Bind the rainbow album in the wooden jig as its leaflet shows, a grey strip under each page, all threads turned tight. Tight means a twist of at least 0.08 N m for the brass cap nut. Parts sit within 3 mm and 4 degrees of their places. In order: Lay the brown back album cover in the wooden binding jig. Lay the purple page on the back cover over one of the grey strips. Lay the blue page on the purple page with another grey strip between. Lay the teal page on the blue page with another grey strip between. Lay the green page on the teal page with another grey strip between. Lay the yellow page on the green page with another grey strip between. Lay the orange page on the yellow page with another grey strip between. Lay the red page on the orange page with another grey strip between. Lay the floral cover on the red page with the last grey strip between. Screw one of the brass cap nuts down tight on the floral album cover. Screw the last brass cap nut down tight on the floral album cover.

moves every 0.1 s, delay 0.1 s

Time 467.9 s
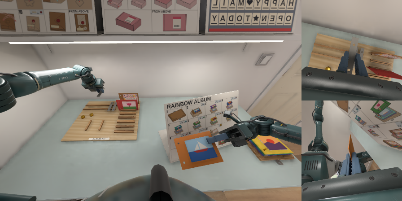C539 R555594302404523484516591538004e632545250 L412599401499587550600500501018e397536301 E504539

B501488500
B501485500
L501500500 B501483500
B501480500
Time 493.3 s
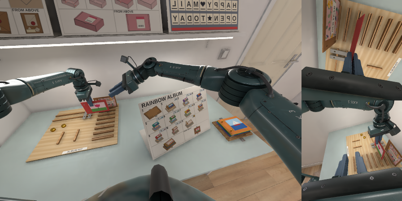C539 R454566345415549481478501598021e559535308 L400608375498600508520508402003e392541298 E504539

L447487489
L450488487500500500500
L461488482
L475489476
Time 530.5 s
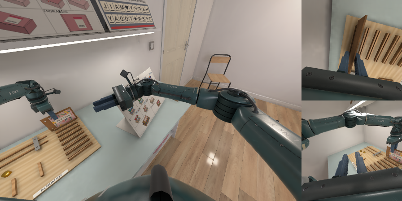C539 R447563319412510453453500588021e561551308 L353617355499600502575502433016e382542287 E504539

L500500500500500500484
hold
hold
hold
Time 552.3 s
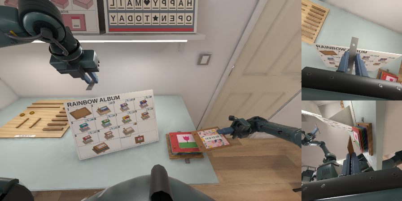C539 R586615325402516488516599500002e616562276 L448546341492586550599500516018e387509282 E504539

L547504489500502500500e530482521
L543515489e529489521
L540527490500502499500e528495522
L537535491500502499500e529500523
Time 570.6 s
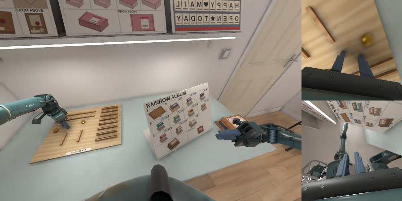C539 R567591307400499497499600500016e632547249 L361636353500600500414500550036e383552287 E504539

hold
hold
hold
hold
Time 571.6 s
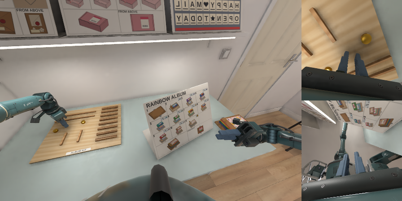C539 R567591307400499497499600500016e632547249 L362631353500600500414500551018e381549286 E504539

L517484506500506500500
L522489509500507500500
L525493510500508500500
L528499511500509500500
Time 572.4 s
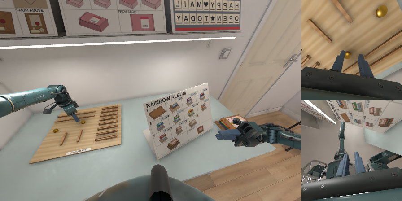C539 R567591307400499497499600500016e632547249 L381626361500600500427500568036e385546290 E504539

L507502503
L503501500500501500500
L501500500
hold
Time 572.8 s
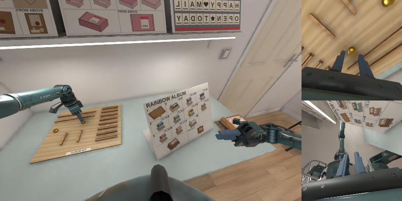C539 R567591307400499497499600500016e632547249 L385627362500600500429500570036e385547291 E504539

hold
L500503500
L500507500
L500513501
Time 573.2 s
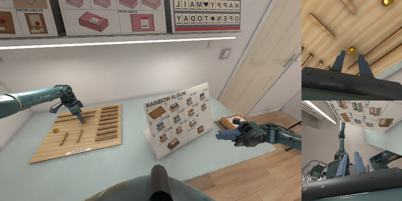C539 R567591307400499497499600500016e632547249 L384627362500600500429500570036e385547291 E504539

L500515501
L501515501
L500513500
L500509500
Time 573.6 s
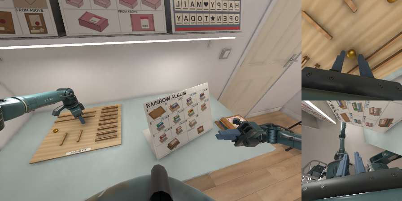C539 R567591307400499497499600500016e632547249 L385634362500600500429500570036e388551293 E504539

L500505500
hold
hold
L500500500500500500482
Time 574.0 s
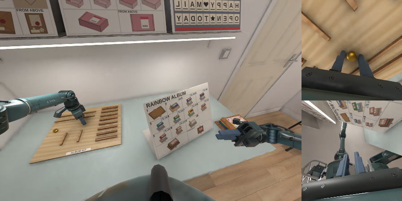C539 R567591307400499497499600500016e632547249 L385636362500600500429500570036e388551293 E504539

hold
hold
hold
hold
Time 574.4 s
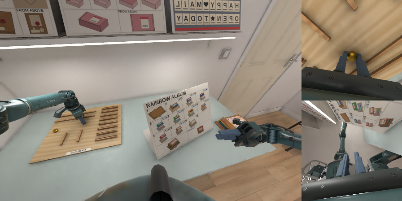C539 R567591307400499497499600500016e632547249 L385636362500600500429500570024e388551293 E504539

hold
L500496500500500500492
L500492500
L501488500500502500500
L503487499500505500500
L505489497500511500500
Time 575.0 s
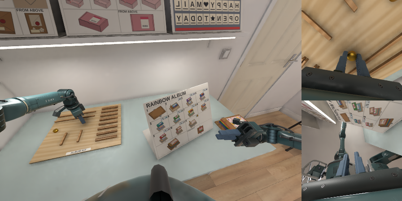C539 R567591307400499497499600500016e632547249 L385632362500600500430500572024e387549292 E504539

L507492495500515500500
L509494495500518499500
L510495495500519499500
L510495495500520500500e497493498
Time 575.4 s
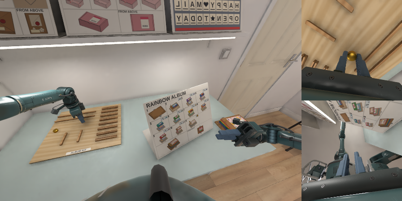C539 R567591307400499497499600500016e632547249 L388629360500600500449500586024e384547290 E504539

L511495495500520500500
L510495494500520499500
L510495494500519499500
L510495495500519499500
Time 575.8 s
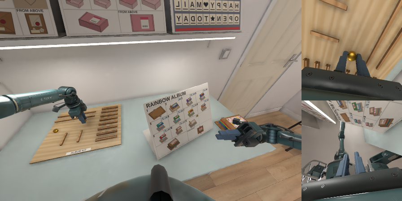C539 R567591307400499497499600500016e632547249 L392627358500600500476500597024e383545288 E504539

L510495495500520500500
L510495495500520500500
L510495495500519500500
L510495495500519499500
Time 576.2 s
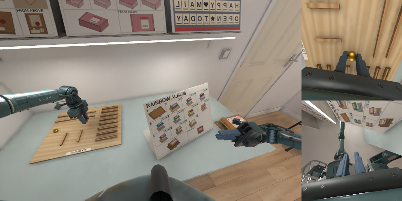C539 R567591307400499497499600500016e632547249 L397625356500600500505500600024e381544287 E504539

L510495494500520499500
L510495494500520500500
L510495494500519500500
L510495495500519500500
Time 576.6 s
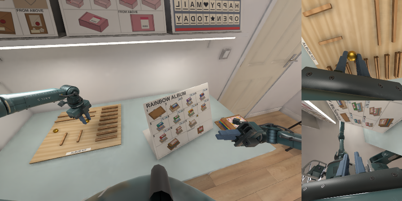C539 R567591307400499497499600500016e632547249 L401623354500600500530500595024e381543286 E504539

L510495495500520499500
L510495495500520499500
L510495495500519499500
L510495495500519500500e499495500
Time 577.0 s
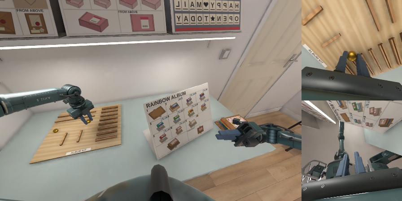C539 R567591307400499497499600500016e632547249 L406621351500600500559500581024e380542284 E504539

L510495495500520500500e500494500
L510495495500520500500
L509496495500518499500
L506497496500511499500
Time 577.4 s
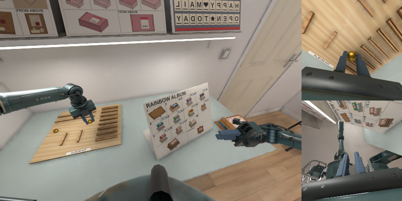C539 R567591307400499497499600500016e632547249 L410619349500600500580500560024e379541284 E504539

L502499499500504500500
hold
hold
L504498497500508500500
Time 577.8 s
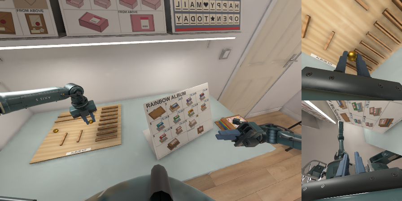C539 R567591307400499497499600500016e632547249 L411618349500600500584500555024e379541284 E504539

L509496495500516500500
L510494495500519500500
L510495495500520499500
L510495495500520499500
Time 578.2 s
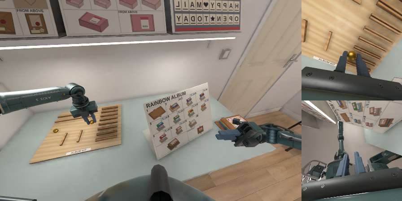C539 R567591307400499497499600500016e632547249 L414617347500600500594500535024e379540284 E504539

L510495494500519500500
L510495495500519500500
L510495495500520499500
L510495495499520499500
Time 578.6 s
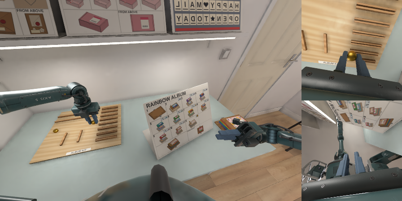C539 R567591307400499497499600500016e632547249 L418615345500600500599500510024e379540283 E504539

L510495494499519500500
L510495495500519500500e502495502
L510495495500520499500
L510495495500520499500
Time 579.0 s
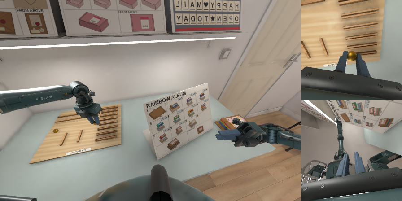C539 R567591307400499497499600500016e632547249 L423612342500600500597500477024e379538284 E504539

L510495494500519500500
L510495495500519500500
L510495495500520499500
L510495495500520499500
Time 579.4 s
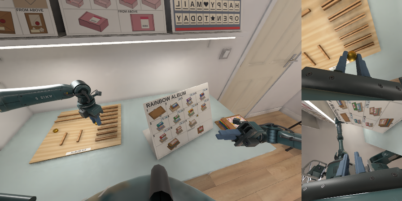C539 R567590307400499497499600500016e632547249 L427610340500600500587500450024e380538284 E504539

L510495495500519500500
L510495495500519500500
L510495495500520499500
L510495495500520499500
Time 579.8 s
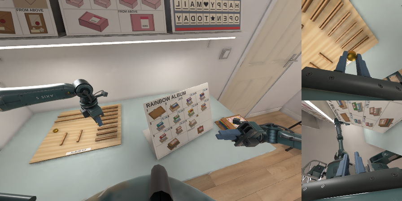C539 R567590307400499497499600500016e632547249 L431608338500600500569500427024e380537285 E504539

L510495495500519500500e503495503
L510495495500519500500e504493504
L510495494499519500500e502498503
L510495494499520499500e501498502
